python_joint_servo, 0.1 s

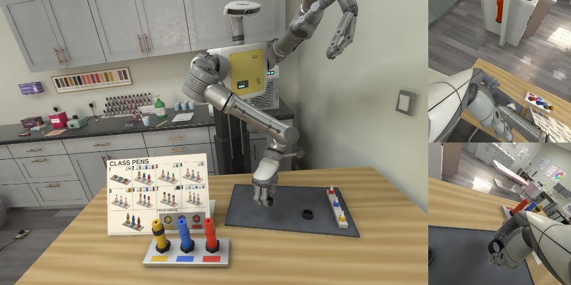R joints 78 47 -104 84 -117 80 -42, 619 -302 72, 0 0 -100, 27 -96 0, 29, tips 14 25 134, 26 71 135, 7 70 135, -11 44 62. L joints 111 2 -31 31 71 -100 80, 694 -204 586, -43 -54 -73, -79 -17 59, 104, tips 9 10 133, 25 -112 135, 6 -113 135, -11 -113 131. Torso joints 893. Base. Camera 1109 -708 593, -83 38 -40, 46 88 -12
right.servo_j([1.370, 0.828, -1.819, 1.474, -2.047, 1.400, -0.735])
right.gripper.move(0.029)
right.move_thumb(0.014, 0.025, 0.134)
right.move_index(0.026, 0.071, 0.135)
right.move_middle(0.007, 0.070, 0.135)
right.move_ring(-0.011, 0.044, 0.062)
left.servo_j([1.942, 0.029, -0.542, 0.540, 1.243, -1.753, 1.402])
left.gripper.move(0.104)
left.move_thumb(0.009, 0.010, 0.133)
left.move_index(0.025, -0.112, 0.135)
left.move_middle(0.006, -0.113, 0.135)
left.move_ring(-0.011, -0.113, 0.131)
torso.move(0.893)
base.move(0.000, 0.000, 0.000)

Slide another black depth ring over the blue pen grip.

right.servo_j([1.397, 0.948, -1.853, 1.522, -2.042, 1.353, -0.794])
right.gripper.move(0.014)
right.move_thumb(0.016, 0.044, 0.129)
right.move_index(0.025, 0.063, 0.133)
right.move_middle(0.006, 0.061, 0.132)
right.move_ring(-0.011, 0.046, 0.061)
left.servo_j([1.934, 0.033, -0.541, 0.554, 1.241, -1.756, 1.407])
